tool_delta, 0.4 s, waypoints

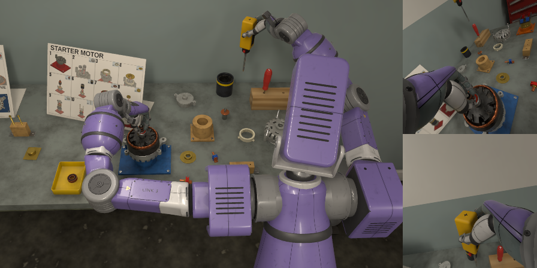R 182 724 1166, -64 71 30, 30 -13 95, 34, tips 24 28 127, 21 79 127, 3 75 128, -13 71 123. L -192 971 928, 0 100 0, -55 0 -84, 9, tips 15 -35 123, 23 -58 124, 6 -59 124, -10 -41 61. Base. Camera 1151, 2 73 68, 100 -2 0

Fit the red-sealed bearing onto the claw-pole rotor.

R501500499500500500485t495540484i500484498m501486497r501489498 L499499495500500500510t500508501i500492501m500492500r500500500 B500500500
